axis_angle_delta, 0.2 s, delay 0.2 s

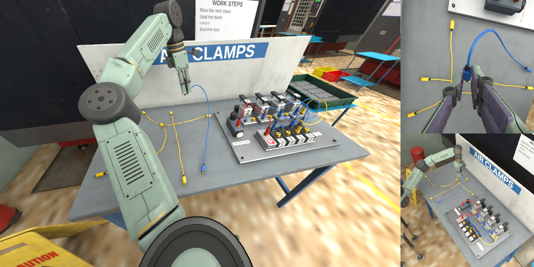R 810 20 224, -3 -16 -99, -95 -31 8, 13. Base. Head -4 44. Camera 238 -6 493, 72 -5 -69, -7 -100 0

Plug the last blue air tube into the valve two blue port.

position: -5.2 -4.0 1.6; rotation: -0.46 0.01 0.89 33.2; gripper: 0.0
base: 0.0 0.0 0.0
